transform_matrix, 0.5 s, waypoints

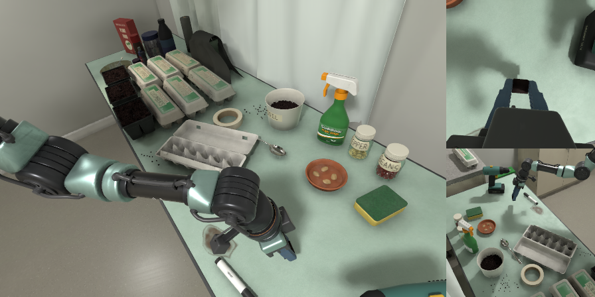R 562 57 65, 31 14 -94, 41 -91 0, 25. Camera 542 -153 560, -24 68 -70, 97 20 -14
matrix: 0.854 0.415 0.313 0.562 0.389 -0.910 0.143 0.057 0.344 0.000 -0.939 0.065; gripper: 0.025

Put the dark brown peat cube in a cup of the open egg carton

matrix: 0.708 0.657 0.259 0.495 0.616 -0.754 0.228 0.139 0.345 -0.002 -0.938 0.112; gripper: 0.019
